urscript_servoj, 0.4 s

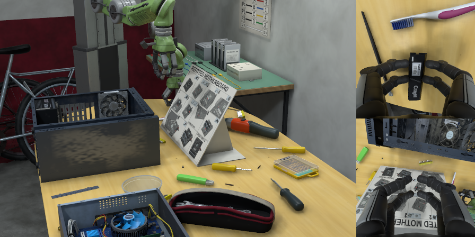R joints 17 43 26 37 130 134 -44, 646 -368 283, 0 0 -100, -93 38 0, 9, tips 19 -14 144, 18 11 143, -18 10 143, -18 -12 143. L joints -33 -7 36 56 150 101 -127, 410 -22 22, -1 -2 -100, -63 -78 2, 29, tips 18 25 130, 18 -20 130, -18 -21 130, -18 22 130. Torso joints 801. Base. Camera 1842 -1719 759, -61 72 -34, 77 64 -2
servoj([0.2941, 0.7522, 0.4515, 0.6460, 2.2765, 2.3417, -0.7761]) # right
rq_move(236) # right
set_thumb([0.019, -0.014, 0.144]) # right
set_index([0.018, 0.011, 0.143]) # right
set_middle([-0.018, 0.010, 0.143]) # right
set_ring([-0.018, -0.012, 0.143]) # right
servoj([-0.5772, -0.1256, 0.6287, 0.9709, 2.6119, 1.7660, -2.2197]) # left
rq_move(197) # left
set_thumb([0.018, 0.025, 0.130]) # left
set_index([0.018, -0.020, 0.130]) # left
set_middle([-0.018, -0.021, 0.130]) # left
set_ring([-0.018, 0.022, 0.130]) # left
set_torso([0.801])
set_base([0.000, 0.000, 0.0000])

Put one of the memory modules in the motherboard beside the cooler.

servoj([0.2942, 0.7526, 0.4509, 0.6459, 2.2770, 2.3409, -0.7757]) # right
rq_move(211) # right
set_thumb([0.019, -0.019, 0.146]) # right
set_index([0.018, 0.019, 0.146]) # right
set_middle([-0.018, 0.019, 0.146]) # right
set_ring([-0.018, -0.019, 0.146]) # right
servoj([-0.4860, -0.1137, 0.6622, 0.9790, 2.6366, 1.8507, -2.1970]) # left
rq_move(205) # left
set_thumb([0.018, 0.023, 0.129]) # left
set_index([0.018, -0.017, 0.129]) # left
set_middle([-0.018, -0.018, 0.129]) # left
set_ring([-0.018, 0.016, 0.128]) # left
set_base([0.000, 0.000, -0.0002])
